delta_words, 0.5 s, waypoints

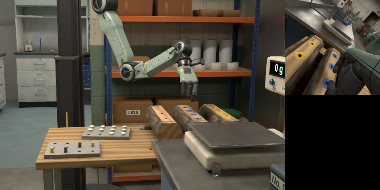R 226 344 1689, 0 100 0, 7 0 -100, 14, tips 22 33 129, 23 80 131, 8 52 89, -14 48 80. Base. Camera 1302, 0 18 98, 100 -1 0

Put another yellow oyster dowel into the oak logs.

R left 170 down 6 near 94 cw 16 open 1t500500500i500500500m500500500r500500500 B500500500
